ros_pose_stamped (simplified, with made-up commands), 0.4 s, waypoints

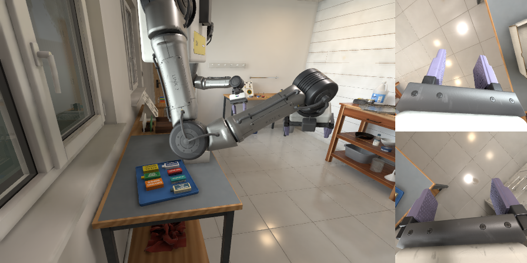R 469 -176 412, 23 57 -79, 97 -23 11, 94. L 265 328 332, 17 -39 -91, -95 19 -26, 50. Base. Camera 258 -784 605, -20 91 -35, 97 22 2
right_pose: {position: {x: 0.4691, y: -0.1764, z: 0.4118}, orientation: {x: -0.733, y: -0.599, z: -0.283, w: 0.157}}
right_gripper: {position: 0.0940}
left_pose: {position: {x: 0.2653, y: 0.3276, z: 0.3320}, orientation: {x: 0.599, y: -0.770, z: 0.211, w: 0.052}}
left_gripper: {position: 0.0499}
base: {forward: 0.0000, left: 0.0000, turn_left: 0.000}

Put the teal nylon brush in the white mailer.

right_pose: {position: {x: 0.4690, y: -0.1759, z: 0.4119}, orientation: {x: -0.733, y: -0.598, z: -0.284, w: 0.157}}
left_pose: {position: {x: 0.2654, y: 0.3281, z: 0.3320}, orientation: {x: 0.599, y: -0.771, z: 0.211, w: 0.052}}
base: {forward: 0.0336, left: -0.0759, turn_left: 0.099}
